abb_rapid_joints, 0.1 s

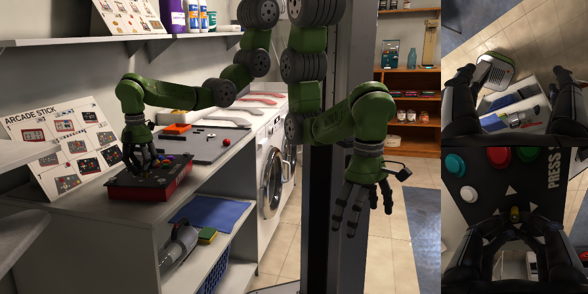R joints -19 11 36 58 131 133 7, 540 -40 85, 0 0 -100, -80 61 0, 13, tips 18 -14 147, 18 15 147, -18 7 146, -18 -7 146. L joints 89 -22 16 124 106 164 -140, 86 440 75, 0 0 -100, 92 39 0, 126, tips 18 74 147, 18 -74 147, -18 -74 147, -18 74 147. Torso joints 816. Base. Camera 568 1068 477, -24 -93 -29, -96 27 -5
T_ROB_R: MoveAbsJ [-18.8,11.2,36.1,58.3,130.8,133.4,6.8], vmax, fine, tool0;
T_ROB_R: g_MoveTo 13.0;
T_ROB_R: Set_thumb [18.3,-13.8,147.0];
T_ROB_R: Set_index [18.4,15.2,146.5];
T_ROB_R: Set_middle [-18.4,7.2,145.9];
T_ROB_R: Set_ring [-18.4,-7.3,146.0];
T_ROB_L: MoveAbsJ [89.0,-22.0,15.9,124.1,105.9,163.8,-140.4], vmax, fine, tool0;
T_ROB_L: g_MoveTo 126.1;
T_ROB_L: Set_thumb [18.4,74.0,146.6];
T_ROB_L: Set_index [18.4,-74.0,146.6];
T_ROB_L: Set_middle [-18.4,-74.0,146.5];
T_ROB_L: Set_ring [-18.4,74.1,146.5];
Set_torso [816.0];
Set_base [0.0,0.0,0.0];

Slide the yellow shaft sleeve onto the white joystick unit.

T_ROB_R: MoveAbsJ [-18.4,9.3,41.1,58.3,126.6,139.4,2.3], vmax, fine, tool0;
T_ROB_R: g_MoveTo 16.5;
T_ROB_R: Set_thumb [18.3,-15.1,146.9];
T_ROB_R: Set_index [18.4,16.5,146.5];
T_ROB_R: Set_middle [-18.4,8.6,145.9];
T_ROB_R: Set_ring [-18.4,-8.7,146.0];
T_ROB_L: MoveAbsJ [89.0,-22.0,15.9,124.1,106.0,163.8,-140.4], vmax, fine, tool0;
